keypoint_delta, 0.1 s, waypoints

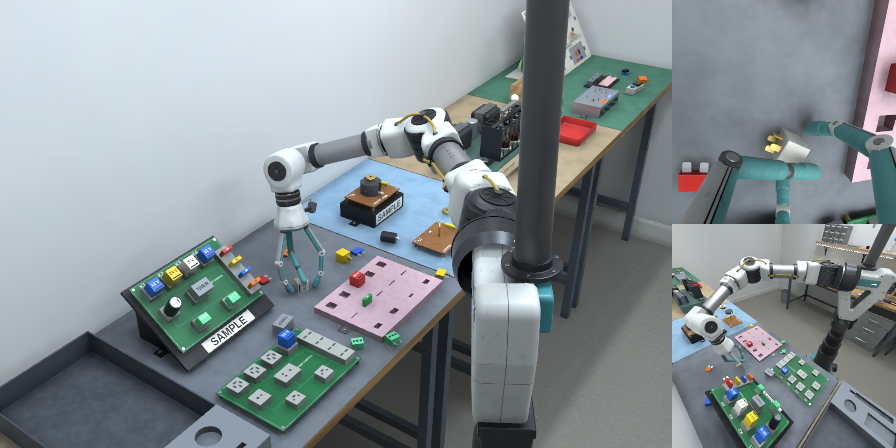R -107 1104 1554, 10 97 -24, 39 -26 -88, 54, tips 0 34 178, 31 15 203, -28 15 203. Base. Camera 1118, -1 52 86, 100 2 0

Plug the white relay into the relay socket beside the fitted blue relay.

R500499500503499495500502504t500500500i495499498m503499498 B500500500
